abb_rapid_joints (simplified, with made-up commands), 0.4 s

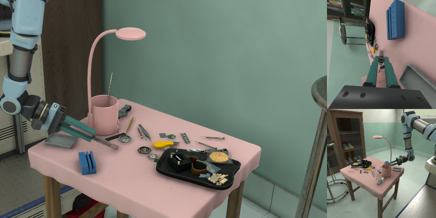R joints 106 63 -12 131 116 81 83, 152 -584 49, 62 -66 -42, -28 31 -91, 16. Torso joints 444. Camera -632 -1684 825, 63 63 -45, 72 -69 4
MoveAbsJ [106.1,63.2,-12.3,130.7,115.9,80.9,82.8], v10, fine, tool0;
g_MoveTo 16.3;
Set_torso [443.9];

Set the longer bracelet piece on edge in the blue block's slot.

MoveAbsJ [104.4,64.4,-11.9,125.5,117.4,79.0,86.8], v100, fine, tool0;
g_MoveTo 0.0;
